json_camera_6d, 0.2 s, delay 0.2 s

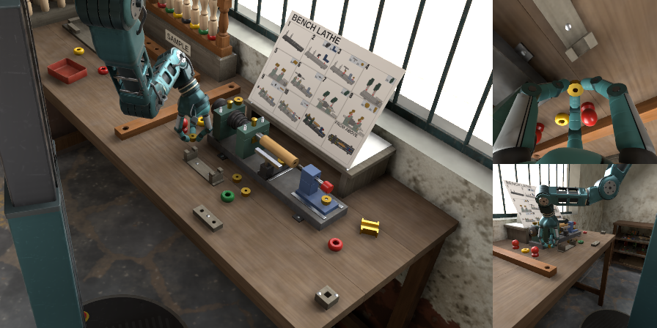R -161 -86 1740, -7 77 64, -91 -32 28, 20, tips 0 -18 151, 17 10 152, -14 8 152. Base. Camera 1093, 7 -77 -64
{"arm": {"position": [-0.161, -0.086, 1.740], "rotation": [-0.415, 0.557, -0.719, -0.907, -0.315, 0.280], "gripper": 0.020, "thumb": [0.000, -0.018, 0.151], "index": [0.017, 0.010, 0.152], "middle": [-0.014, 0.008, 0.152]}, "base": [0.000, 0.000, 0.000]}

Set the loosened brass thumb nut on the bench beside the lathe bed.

{"arm": {"position": [-0.162, -0.073, 1.764], "rotation": [-0.417, 0.558, -0.717, -0.906, -0.318, 0.280], "gripper": 0.005, "thumb": [0.000, 0.005, 0.138], "index": [-0.013, -0.008, 0.130], "middle": [0.016, -0.008, 0.130]}, "base": [0.000, 0.000, 0.001]}
